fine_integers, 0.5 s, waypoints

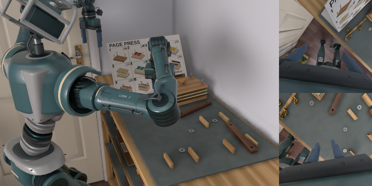R 352 -324 194, 18 8 -98, 48 -87 2, 36. L 388 150 310, 0 0 -100, 0 -100 0, 110. Base. Camera -485 -1026 708, 64 63 -43, 69 -72 -4
35245,-32378,19399,-29954,-7761,-3009,3586,38849,15009,30964,31415,5,6,11000,0,0,0

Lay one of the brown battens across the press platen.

35248,-32378,19400,-29951,-7757,-2961,3586,38859,15013,30991,31413,8,14,11000,758,1080,567
